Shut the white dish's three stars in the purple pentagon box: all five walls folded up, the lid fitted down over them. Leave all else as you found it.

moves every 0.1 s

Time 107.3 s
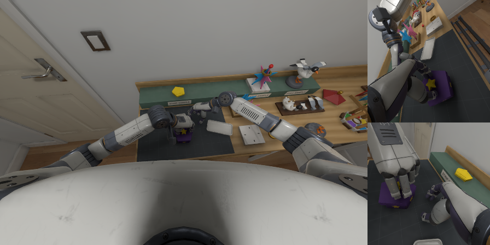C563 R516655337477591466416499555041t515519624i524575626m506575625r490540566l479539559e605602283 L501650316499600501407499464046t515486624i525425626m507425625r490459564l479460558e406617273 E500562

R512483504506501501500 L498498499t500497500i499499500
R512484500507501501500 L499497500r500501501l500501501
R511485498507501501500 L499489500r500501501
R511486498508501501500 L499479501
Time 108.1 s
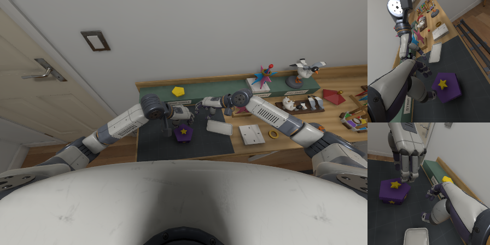C562 R525643338474595486418486555042t515519624i524575626m506575625r490540566l479539559e616596275 L498636322503600503407504464044t515483624i524424626m507423625r490460566l478461559e403612279 E500562

R509488499507501501500 L480489546503500492500
R508489498506501500500 L480491546503500491500
R507491499505501501500 L482490545503500492500
R506493499504501501500 L483492541503500492500
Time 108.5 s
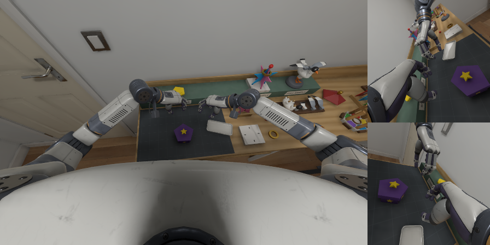C563 R529639338472596495419480555042t515519624i524575626m506575625r490540566l479539559e621593271 L491632341514599507408516464044t515483624i524424626m507423625r490460566l478461559e399607282 E500562

R505495499 L487493533502500494500
R504496500502500500500 L490496522501500496500
L495497512501500498500
hold
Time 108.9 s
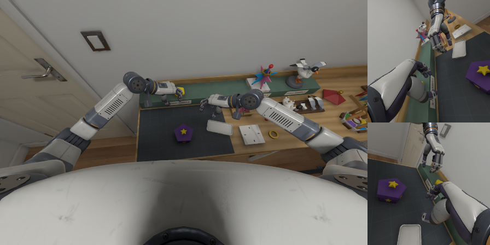C563 R530637338472596498419478554042t515519624i524575626m506575625r490540566l479539559e622592270 L486630351521597508409522465044t515483624i524424626m507423625r490460566l478461559e398605284 E500562

L500500500
hold
hold
hold
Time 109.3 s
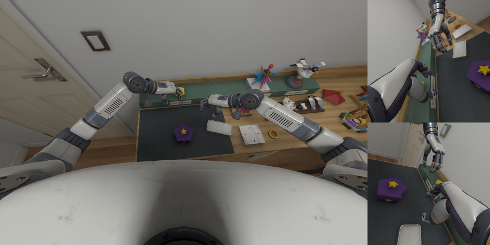C563 R530637338472596498419477554042t515519624i524575626m506575625r490540566l479539559e622592270 L486630351521597509409522465044t515483624i524424626m507423625r490460566l478461559e398605284 E500562

hold
hold
hold
hold
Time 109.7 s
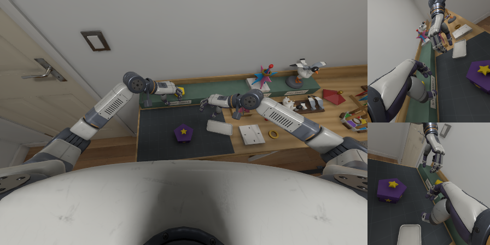C563 R530637338472596498419477554042t515519624i524575626m506575625r490540566l479539559e622592270 L486630351521597509409522465044t515483624i524424626m507423625r490460566l478461559e398605284 E500562

done
